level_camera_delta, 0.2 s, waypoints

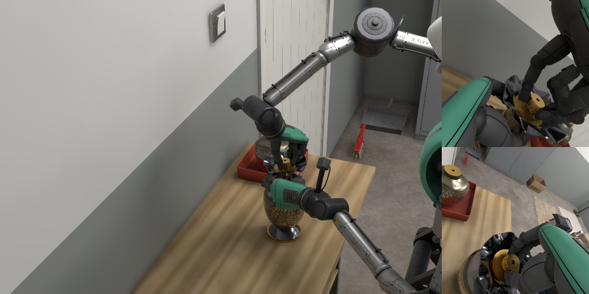R 125 860 1293, 0 100 -2, 77 1 64, 19, tips 14 29 124, 24 65 125, 6 61 124, -10 43 56, -22 42 51. L 121 906 1293, 7 31 95, 100 2 -8, 39, tips 15 -19 124, 24 -71 126, 7 -74 125, -10 -43 56, -22 -42 51. Base. Camera 1094, -3 53 85, 100 5 0

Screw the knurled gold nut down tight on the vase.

R500499502500481500502t500499500i500501500m500502500r500500500l500500500 L500505500499500500485t498471492i499512497m499515495r500501500l501501501 B500500500
